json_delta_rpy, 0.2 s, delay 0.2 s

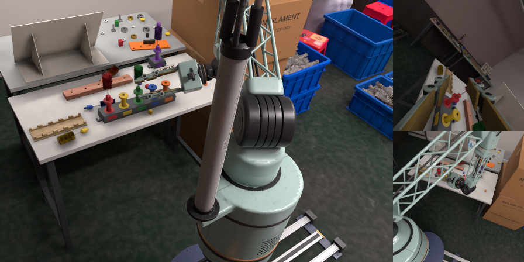R 633 34 976, 37 90 -24, 73 -12 67, 50. Base. Camera -435 635 1858, 56 -49 -67, -57 -81 11

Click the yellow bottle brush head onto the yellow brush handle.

{"arm": {"position": {"x": -3.8, "y": 13.6, "z": -1.2}, "rotation": {"roll": -3.2, "pitch": -4.1, "yaw": 7.2}, "grip": 0.28}}
